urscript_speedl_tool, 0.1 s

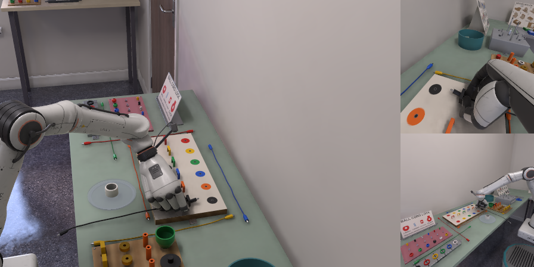R -10 982 1131, 43 90 12, 26 0 -96, 0, tips 25 55 154, 27 74 156, 9 63 90, -14 60 81, -31 59 73. Base. Camera 1002, 2 53 85, 100 -4 0

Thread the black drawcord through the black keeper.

speedl(in_tool([0.000, 0.000, 0.000, 0.00, 0.00, 0.00]), a=5)
rq_move(250)
set_thumb([-0.005, -0.041, 0.011])
set_index([-0.010, 0.050, 0.011])
set_middle([-0.005, -0.013, 0.064])
set_ring([0.001, -0.006, 0.011])
set_little([0.005, -0.019, 0.038])
set_base([0.000, 0.000, 0.00])
